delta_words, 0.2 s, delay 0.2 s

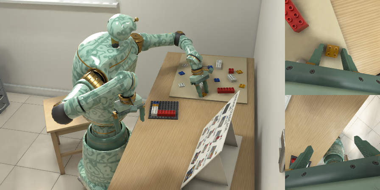R -97 910 1151, 1 100 0, -85 1 -53, 110. L 297 1120 1672, 25 93 -26, -74 1 -68, 46. Base. Camera 1144, -3 56 83, 100 5 0

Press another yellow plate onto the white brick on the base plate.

L right 0 tipaway 11 tipleft 11 B500500500
